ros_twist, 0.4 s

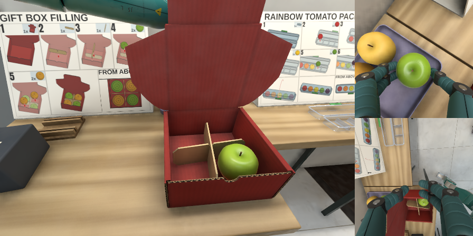R 496 -187 254, 9 5 -99, -90 -42 -10, 20, tips 0 -19 146, 12 18 147, -12 18 147. L 620 109 48, 35 -16 -92, -54 -84 -6, 61, tips 0 40 145, 12 -39 146, -12 -38 146. Base. Head 20 37. Camera 189 30 274, 75 27 -61, 34 -94 0

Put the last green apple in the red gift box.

right_twist: {linear: {x: 0.000, y: 0.000, z: 0.000}, angular: {x: 0.00, y: 0.00, z: 0.00}}
right_gripper: {position: 0.020}
right_thumb: {thumb_x: 0.000, thumb_y: 0.000, thumb_z: 0.000}
right_index: {index_x: 0.000, index_y: 0.000, index_z: 0.000}
right_middle: {middle_x: 0.000, middle_y: 0.000, middle_z: 0.000}
left_twist: {linear: {x: 0.000, y: 0.000, z: 0.008}, angular: {x: 0.00, y: 0.00, z: 0.00}}
left_gripper: {position: 0.046}
left_thumb: {thumb_x: 0.000, thumb_y: -0.009, thumb_z: -0.001}
left_index: {index_x: 0.000, index_y: 0.009, index_z: 0.000}
left_middle: {middle_x: 0.000, middle_y: 0.008, middle_z: 0.001}
cmd_vel: {linear: {x: 0.000, y: 0.000}, angular: {z: 0.000}}
head: {pan: 0.00, tilt: 0.00}
